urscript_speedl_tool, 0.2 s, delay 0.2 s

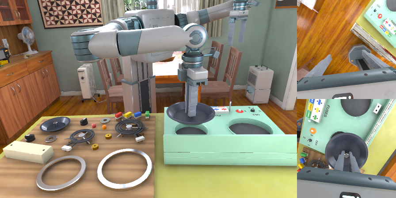R 133 330 626, 0 100 0, 22 1 -98, 17. L 490 178 1157, 0 100 0, -73 0 -69, 128. Base. Camera 507, -2 40 92, 100 5 0

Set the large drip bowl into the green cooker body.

speedl(in_tool([0.240, 0.007, 0.004, 0.01, 0.02, 0.12]), a=5) # right
rq_move(255) # right
speedl(in_tool([0.000, -0.002, 0.000, 0.00, 0.00, 0.00]), a=5) # left
rq_move(0) # left
set_base([0.000, 0.000, 0.00])
